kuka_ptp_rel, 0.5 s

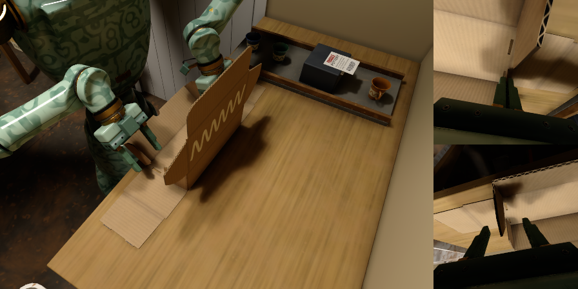R joints 70 49 -71 133 72 -105 100, 483 -167 67, 57 9 -82, -17 99 -1, 65. L joints 113 26 -117 114 90 -80 124, 507 104 43, 38 4 -92, -12 99 0, 3. Torso joints 268. Base. Camera 882 -354 669, -40 44 -81, 74 67 0

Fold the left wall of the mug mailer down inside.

R: PTP_REL {A1 -0.17, A2 0.20, A3 0.11, A4 0.19, A5 -0.41, A6 0.40, A7 -0.35}
R: GRIP(49.8)
L: GRIP(3.6)
